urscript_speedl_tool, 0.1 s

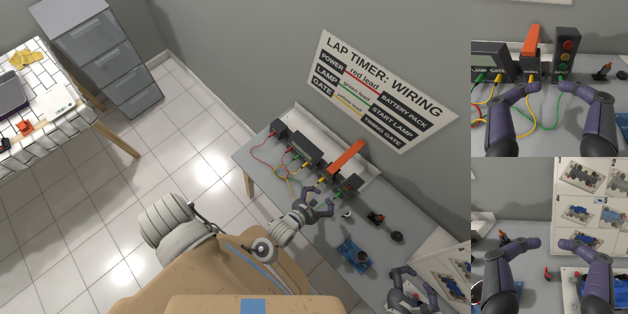R 470 777 -78, 73 31 61, 64 0 -77, 24, tips 0 -21 130, 0 20 130. L 245 815 176, 73 38 57, 64 -9 -76, 23, tips 0 20 130, 0 -20 131. Base. Camera 917, -8 92 38, 100 9 0

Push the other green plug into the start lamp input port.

speedl(in_tool([0.000, 0.000, 0.000, 0.00, 0.00, 0.00]), a=5) # right
rq_move(207) # right
set_thumb([0.000, 0.000, 0.000]) # right
set_index([0.000, 0.000, 0.000]) # right
speedl(in_tool([0.008, -0.085, -0.115, 0.08, 0.16, 0.21]), a=5) # left
rq_move(207) # left
set_thumb([0.000, 0.000, 0.000]) # left
set_index([0.000, 0.000, 0.000]) # left
set_base([0.000, 0.000, 0.00])
